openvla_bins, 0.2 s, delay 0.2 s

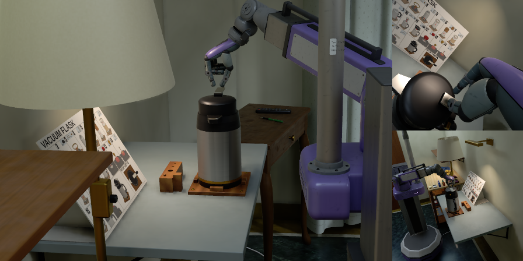R 64 -142 1811, 4 96 28, -98 -2 21, 0, tips 15 35 122, 16 61 122, 6 36 87, -8 32 78, -18 32 70. Base. Camera 694, -4 -96 -28

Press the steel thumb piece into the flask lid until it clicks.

127 109 123 128 128 128 55 128 126 128 128 130 128 128 128 128 128 128 128 128 128 128 128 128 128
